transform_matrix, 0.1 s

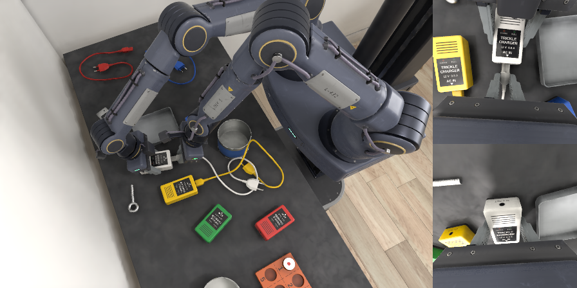R 567 -63 22, -33 8 -94, -23 -97 0, 55. L 486 -44 30, 35 -9 -93, -23 -97 1, 18. Base. Camera 536 335 912, -17 -38 -91, -91 41 0
right matrix: 0.915 -0.230 -0.333 0.567 -0.217 -0.973 0.077 -0.063 -0.342 0.002 -0.940 0.022; gripper: 0.055
left matrix: 0.910 -0.227 0.348 0.486 -0.209 -0.974 -0.089 -0.044 0.359 0.008 -0.933 0.030; gripper: 0.018
base: 0.000 0.000 0.000

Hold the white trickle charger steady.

right matrix: 0.914 -0.231 -0.333 0.566 -0.217 -0.973 0.077 -0.063 -0.341 0.002 -0.940 0.021; gripper: 0.045
left matrix: 0.909 -0.228 0.349 0.489 -0.210 -0.974 -0.090 -0.045 0.360 0.009 -0.933 0.031; gripper: 0.000
